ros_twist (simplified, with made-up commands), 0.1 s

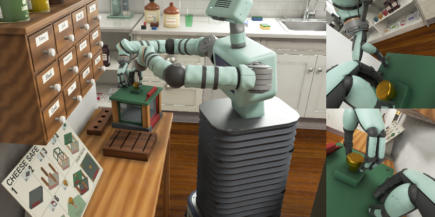R 511 -298 921, -24 24 -94, 68 73 1, 14, tips 12 26 105, 18 52 105, 3 53 105. L 477 -222 951, 0 1 -100, -51 86 1, 34, tips 12 -17 104, 18 -65 106, 3 -62 105. Base. Camera 711 1263 1583, -22 -86 -45, -97 24 0

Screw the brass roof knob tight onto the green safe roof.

right_twist: {linear: {x: 0.000, y: 0.000, z: 0.000}, angular: {x: 0.00, y: 0.00, z: 0.00}}
right_gripper: {position: 0.015}
right_thumb: {thumb_x: 0.000, thumb_y: 0.000, thumb_z: 0.000}
right_index: {index_x: 0.000, index_y: 0.000, index_z: 0.000}
right_middle: {middle_x: 0.000, middle_y: 0.000, middle_z: 0.000}
left_twist: {linear: {x: -0.009, y: -0.007, z: -0.005}, angular: {x: -0.05, y: 0.04, z: 2.16}}
left_gripper: {position: 0.034}
left_thumb: {thumb_x: 0.000, thumb_y: 0.000, thumb_z: 0.000}
left_index: {index_x: 0.000, index_y: 0.000, index_z: 0.000}
left_middle: {middle_x: 0.000, middle_y: 0.000, middle_z: 0.000}
cmd_vel: {linear: {x: 0.000, y: 0.000}, angular: {z: 0.00}}
